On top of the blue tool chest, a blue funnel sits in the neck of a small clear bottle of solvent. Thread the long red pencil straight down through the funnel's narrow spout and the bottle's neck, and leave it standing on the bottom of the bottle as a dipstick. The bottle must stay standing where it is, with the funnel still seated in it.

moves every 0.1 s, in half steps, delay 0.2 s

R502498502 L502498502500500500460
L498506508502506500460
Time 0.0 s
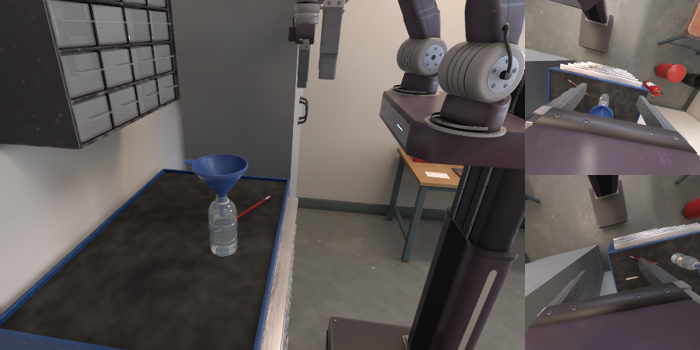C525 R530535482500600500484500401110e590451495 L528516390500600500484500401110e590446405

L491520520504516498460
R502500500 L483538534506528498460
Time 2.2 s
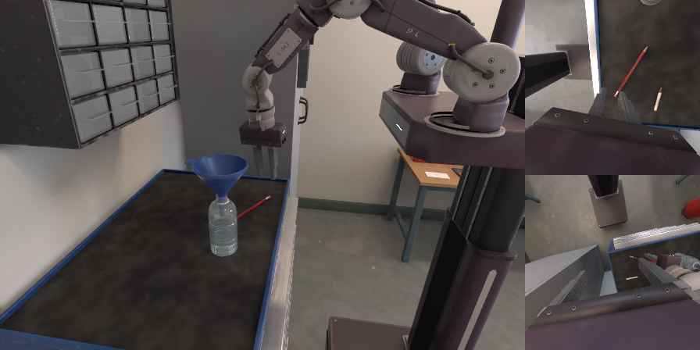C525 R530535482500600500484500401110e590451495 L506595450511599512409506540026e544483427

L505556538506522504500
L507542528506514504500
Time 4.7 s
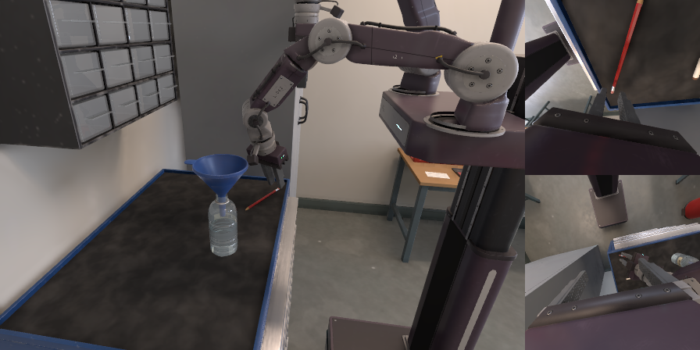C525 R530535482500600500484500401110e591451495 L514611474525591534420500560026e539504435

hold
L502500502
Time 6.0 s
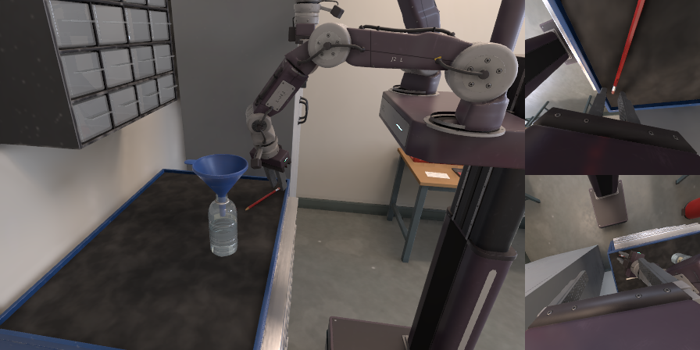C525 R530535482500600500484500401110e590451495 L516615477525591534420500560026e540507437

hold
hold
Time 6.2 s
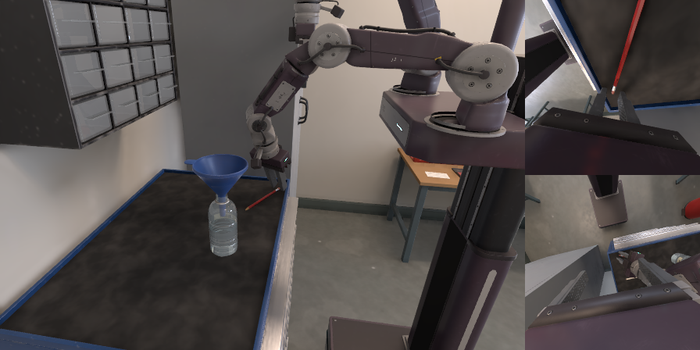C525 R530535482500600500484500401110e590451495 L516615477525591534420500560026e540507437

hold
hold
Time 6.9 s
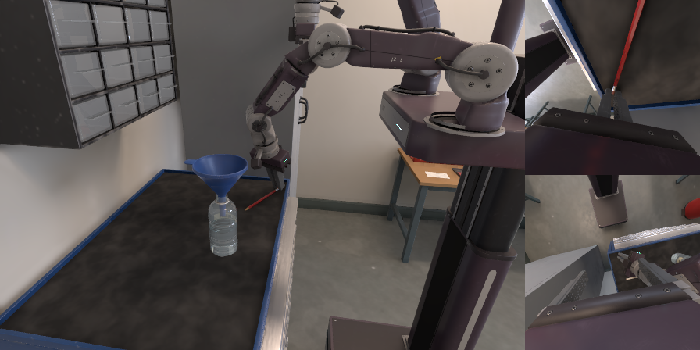C525 R530535482500600500484500401110e591451495 L516615477525591534420500560006e540507437

hold
L502504500500500500507
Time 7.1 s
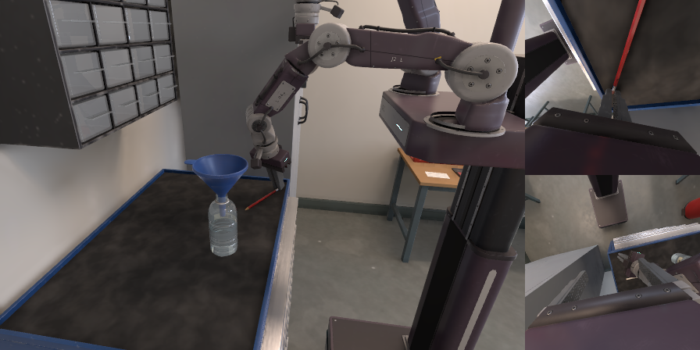C525 R530535482500600500484500401110e590451495 L516614477525591534420500560000e540506436

hold
hold
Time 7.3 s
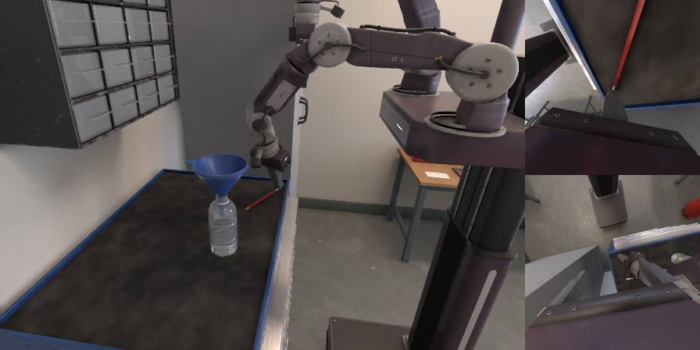C525 R530535482500600500484500401110e590451495 L516614477525591534420500560000e540507437

hold
L500498500
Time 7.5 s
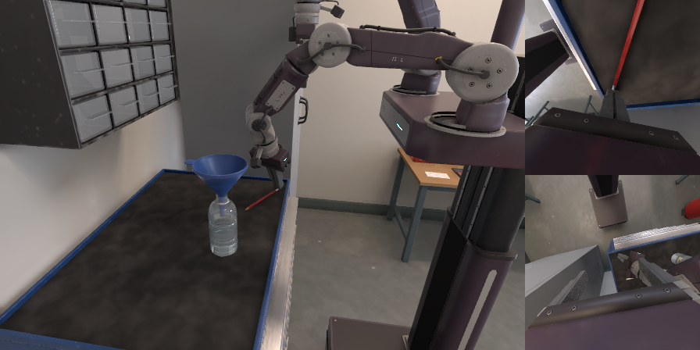C525 R530535482500600500484500401110e590451495 L516615477525591534420500560004e540507436

hold
hold
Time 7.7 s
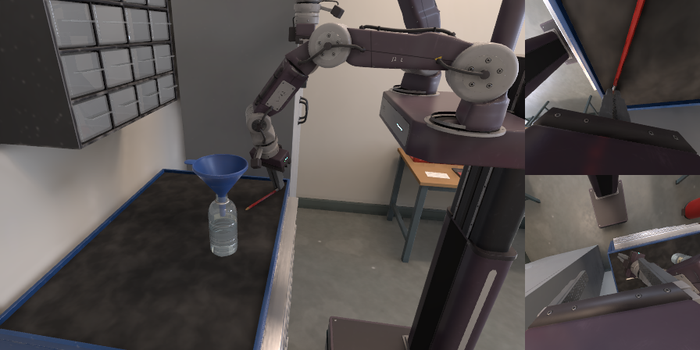C525 R530535482500600500484500401110e590451495 L516615477525591534420500560004e540507436

hold
hold
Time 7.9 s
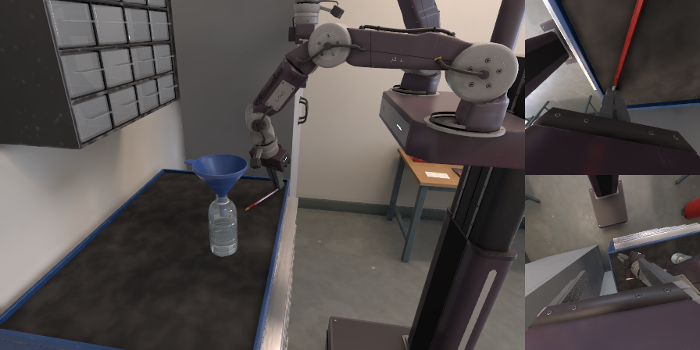C525 R530535482500600500484500401110e590451495 L516614477525591534420500560004e540507436

L502498500500500500509
hold
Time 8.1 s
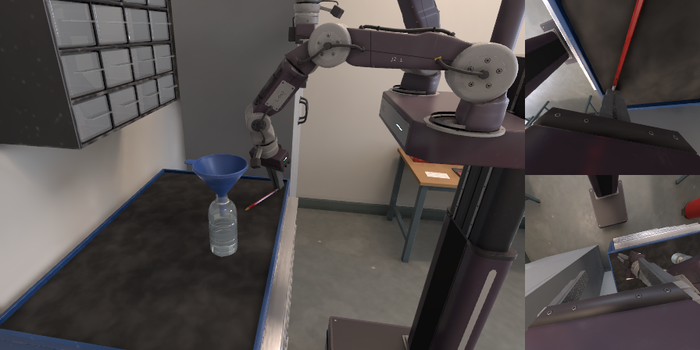C525 R530535482500600500484500401110e590451495 L516614477525591534420500560004e540507436

hold
hold
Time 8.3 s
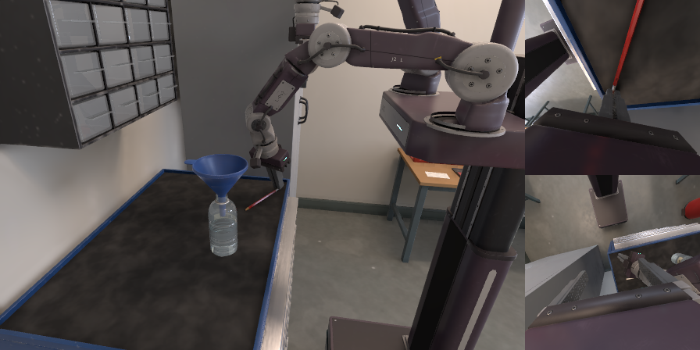C525 R530535482500600500484500401110e590451495 L516614477525591534420500560004e540507436

L504500500
L506504502
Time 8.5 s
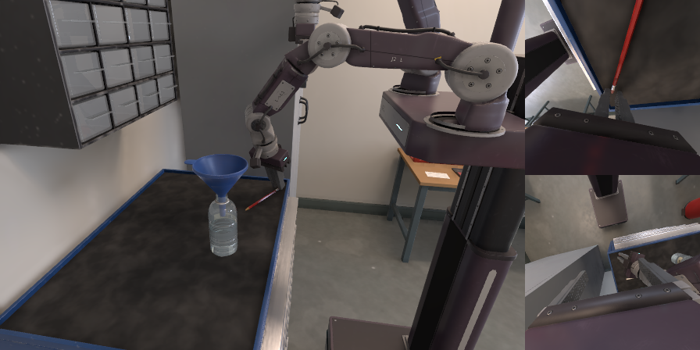C525 R530535482500600500484500401110e590451495 L516614477525591534420500560013e540507437

L506508504
L504510502
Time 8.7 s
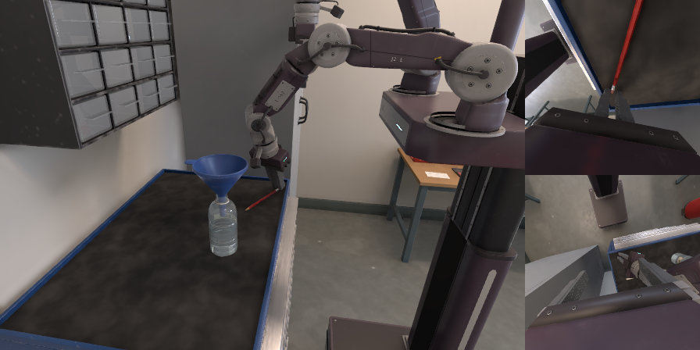C525 R530535482500600500484500401110e590451495 L516615477525591534420500560013e540507437

L502510500500498500500
L502508500
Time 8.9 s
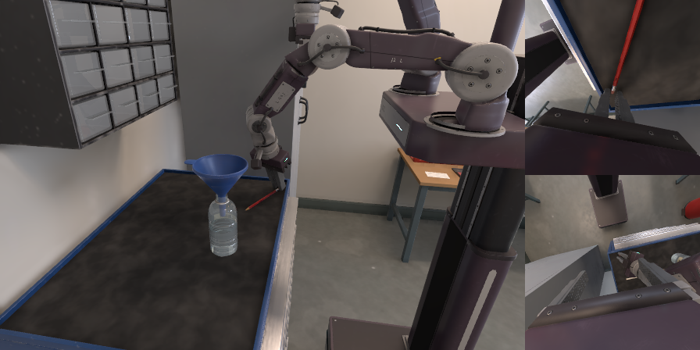C525 R530535482500600500484500401110e591451495 L516616477525591534420500560013e540508437

L502498500500500500500
hold
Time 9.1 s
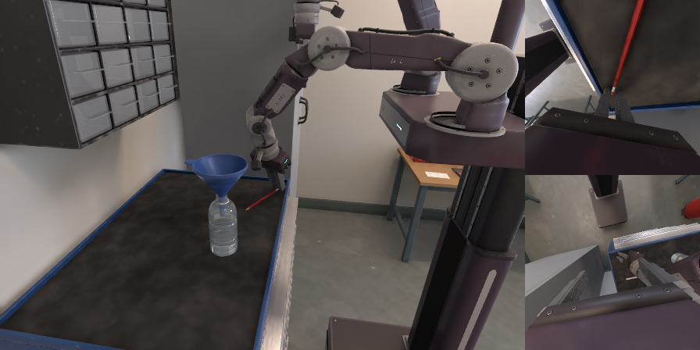C525 R530535482500600500484500401110e590451495 L516616477525591534420500560013e540508437

hold
hold
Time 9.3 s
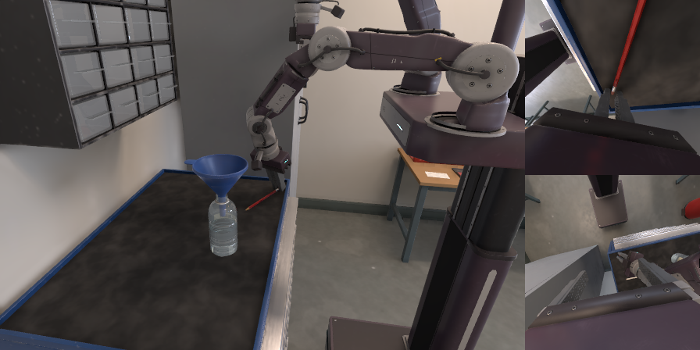C525 R530535482500600500484500401110e590451495 L516616477525591534420500560013e540508437

hold
hold
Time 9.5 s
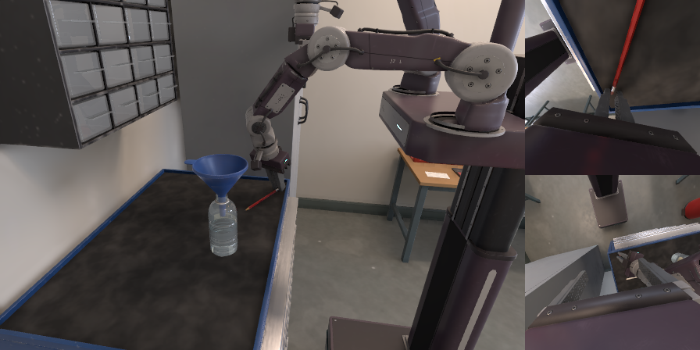C525 R530535482500600500484500401110e590451495 L516616477526590534420500560013e540508437

L502498500500500500494
hold
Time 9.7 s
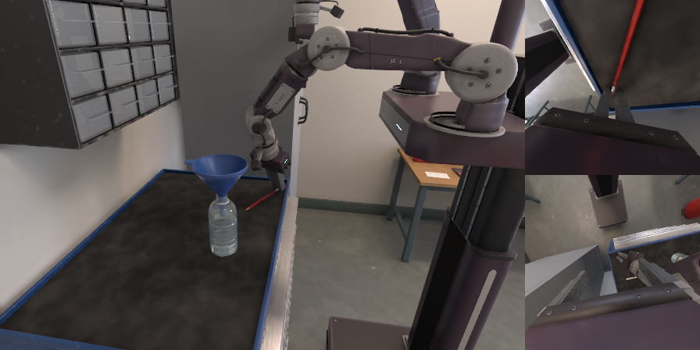C525 R530535482500600500484500401110e591451495 L516616477525591534420500560013e540508437

hold
L502498498500500502497
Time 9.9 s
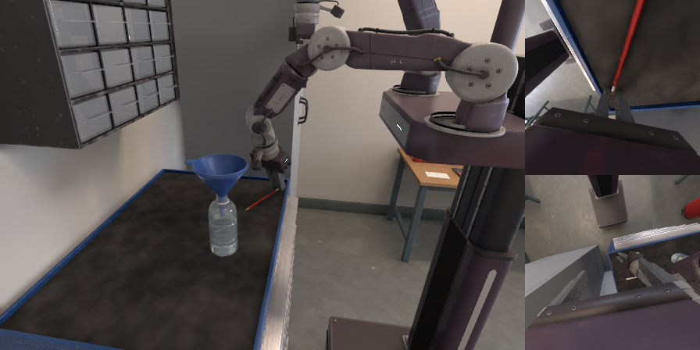C525 R530535482500600500484500401110e590451495 L516616477526591534420500560006e540508437

hold
hold
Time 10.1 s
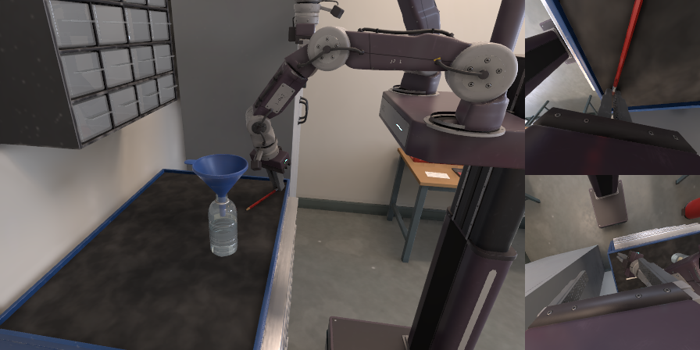C525 R530535482500600500484500401110e590451495 L516616477525591534420500560006e540508437

hold
hold
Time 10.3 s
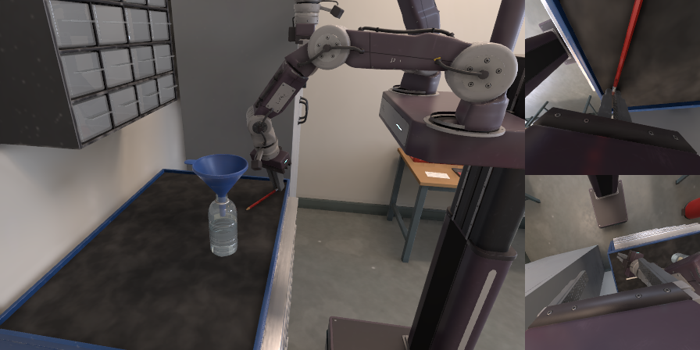C525 R530535482500600500484500401110e590451495 L516616477525591534420499560006e540508437

L502498500500500500510
hold
hold
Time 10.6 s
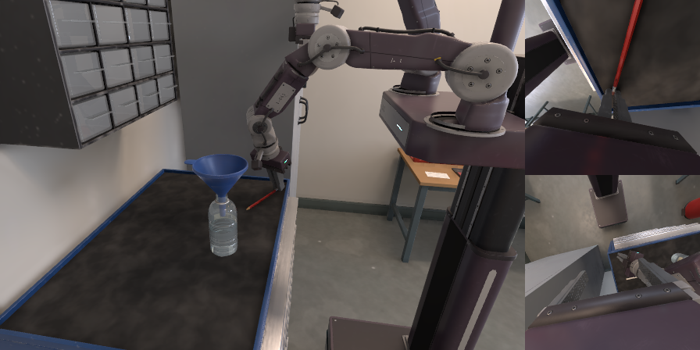C525 R530535482500600500484500401110e590451495 L516616477525591534420500560006e540508437

hold
hold
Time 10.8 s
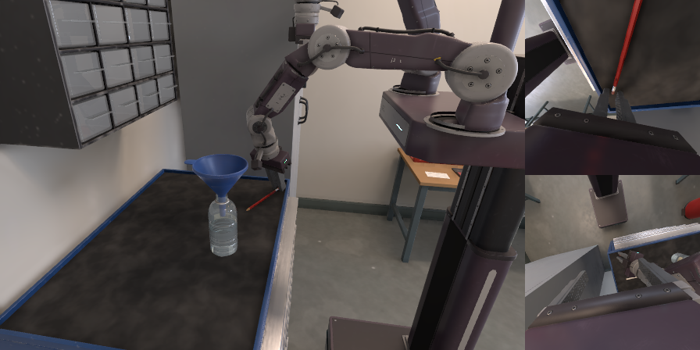C525 R530535482500600500484500401110e590451495 L516616477525591534420500560016e540508437

hold
L502500500500500500491
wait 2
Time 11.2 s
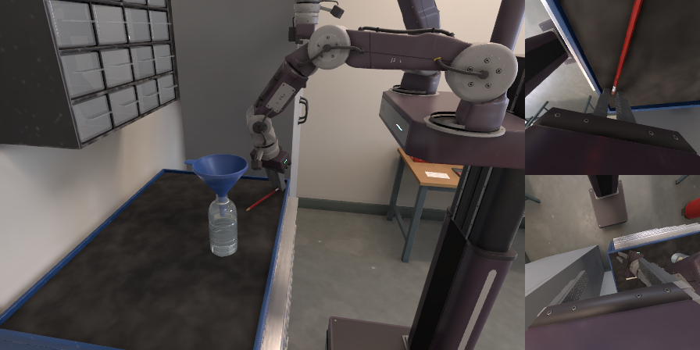C525 R530535482500600500484500401110e591451495 L516616477525591534420500560016e540508437

L502498500500500500497
hold
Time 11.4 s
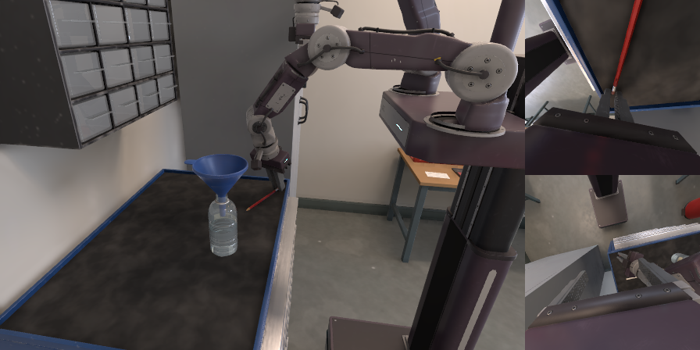C525 R530535482500600500484500401110e591451495 L516616477525591534420500560007e540508437

hold
L502500498500500500509
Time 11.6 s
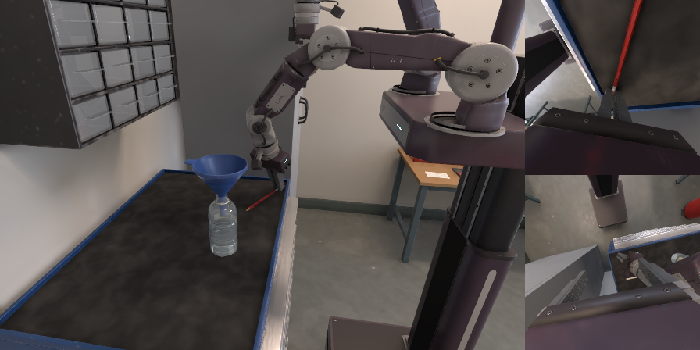C525 R530535482500600500484500401110e590451495 L516616477525591534420500560007e540508437

hold
hold
L502498500
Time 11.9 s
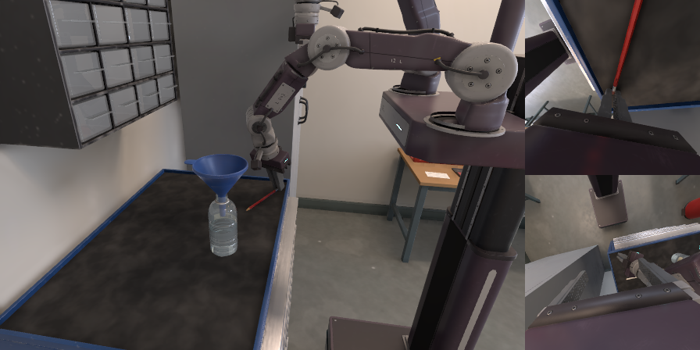C525 R530535482500600500484500401110e590451495 L516616477525591534420500560007e540508437

hold
hold
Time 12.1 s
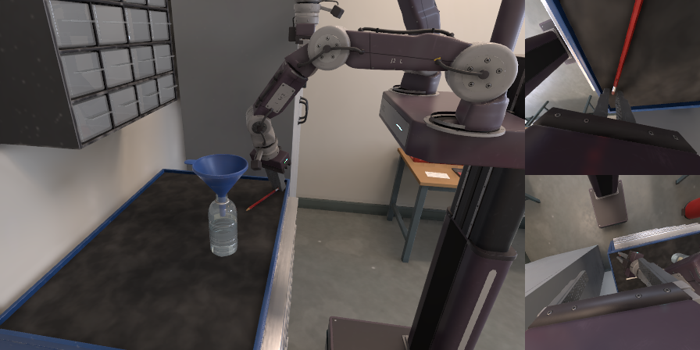C525 R530535482500600500484500401110e590451495 L516616477525591534420500560016e540508437

L502498500500500500491
hold
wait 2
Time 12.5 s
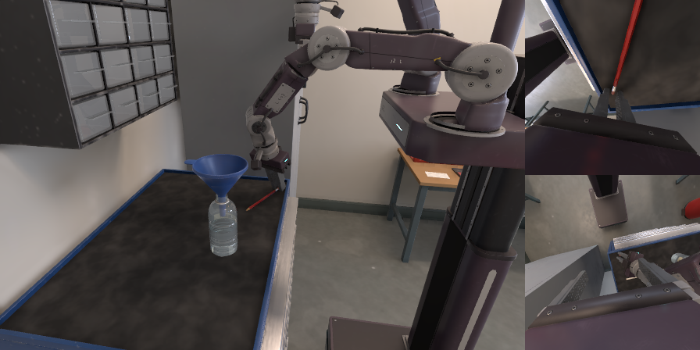C525 R530535482500600500484500401110e590451495 L516616477525591534420500560007e540508437

hold
L502498500500500500497
L502498500500500500505
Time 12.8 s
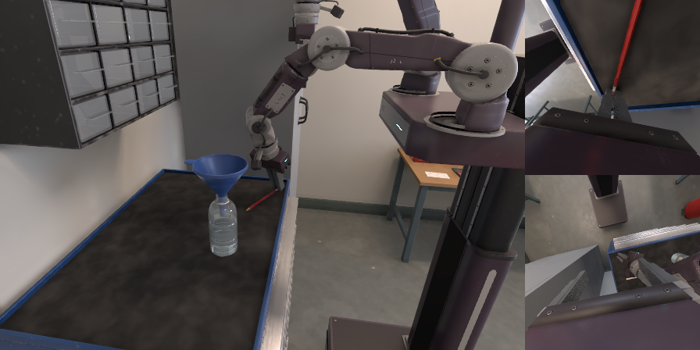C525 R530535482500600500484500401110e590451495 L516616477525591534420500560007e540508437

hold
hold
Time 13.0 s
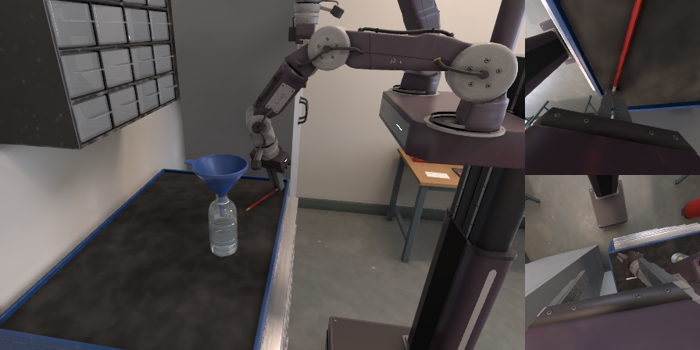C525 R530535482500600500484500401110e590451495 L516616477525591534420500560007e540508437

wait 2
L502480498502500500507
L500458496502498500500
L496434492504494498500
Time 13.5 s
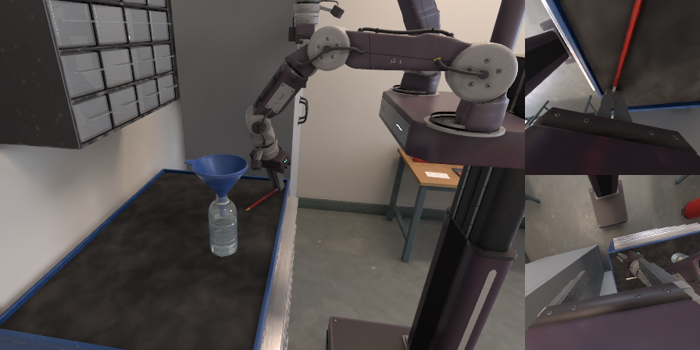C525 R530535482500600500484500401110e590451495 L516616477526591534420500560007e540508437

L492416488508492494500
L489404480516488490500
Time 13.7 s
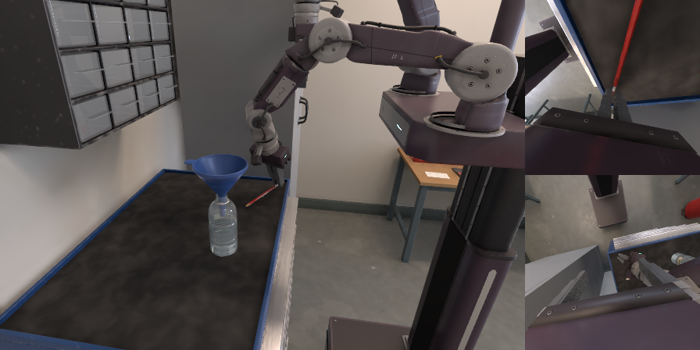C525 R530535482500600500484500401110e590451495 L516608477525590536419499558007e540501435

L483400472522482489500
L479398465526478487500
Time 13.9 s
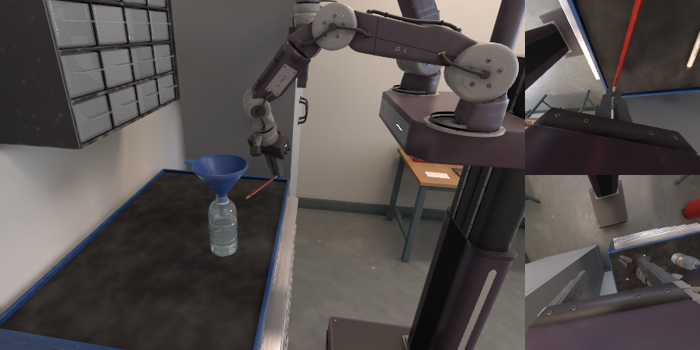C525 R530535482500600500484500401110e590451495 L514598475525587542416498554007e541495431

L479400461530476485500
L479400457532474485500
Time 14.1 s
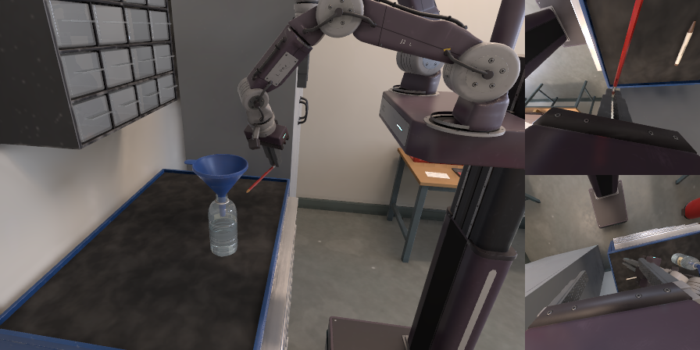C525 R530535482500600500484500401110e590451495 L512590472525584549413497549007e541492428

L479400455534472485500
L481400455536472485500
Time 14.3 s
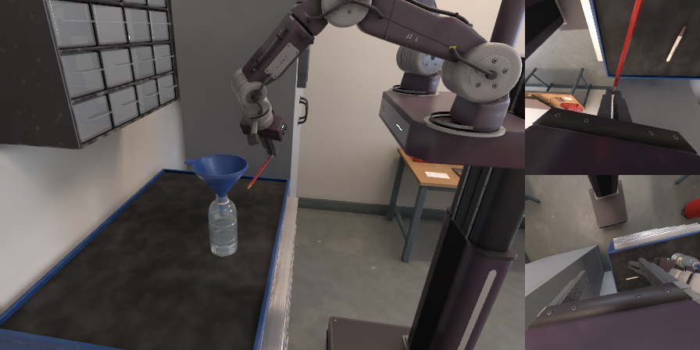C525 R530535482500600500484500401110e590451495 L510580468524576560409497540007e541487421

L483400454538472487500
L483400450540470489500
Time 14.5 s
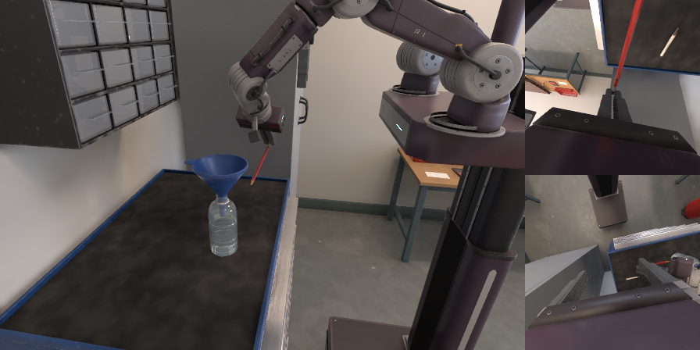C525 R530535482500600500484500401110e590451495 L507567462520564574404498527007e542482411

L481400447542470491500
L481400445544470493500
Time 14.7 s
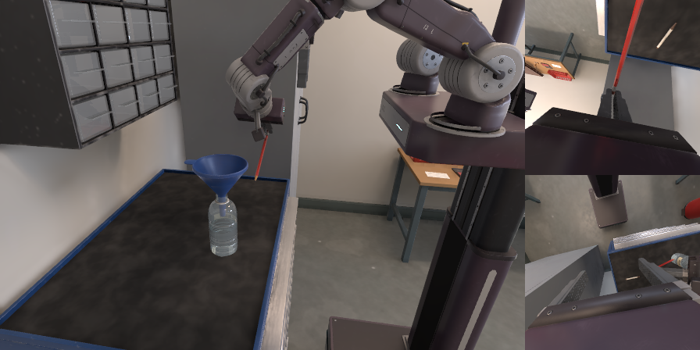C525 R530535482500600500484500401110e590451495 L505557457513553584401499516007e544479404

L481400443544470493500
L480402437544468495500
